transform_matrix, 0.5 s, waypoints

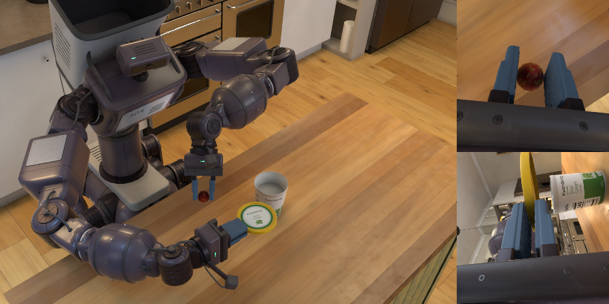R 861 -157 1082, 10 100 0, 0 0 -100, 9. L 716 -142 1072, 45 -40 -80, -66 -75 0, 29. Camera 1380 -682 1959, -55 52 -66, 67 74 2
right matrix: 0.995 0.002 0.097 0.861 -0.097 0.004 0.995 -0.157 0.001 -1.000 0.004 1.082; gripper: 0.009
left matrix: 0.604 -0.659 0.449 0.716 -0.525 -0.752 -0.398 -0.142 0.600 0.005 -0.800 1.072; gripper: 0.029

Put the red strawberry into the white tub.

right matrix: 0.995 0.004 0.097 0.861 -0.097 0.005 0.995 -0.157 0.003 -1.000 0.005 1.082; gripper: 0.006
left matrix: 0.678 -0.660 0.324 0.767 -0.595 -0.751 -0.287 -0.030 0.432 0.002 -0.902 1.104; gripper: 0.028
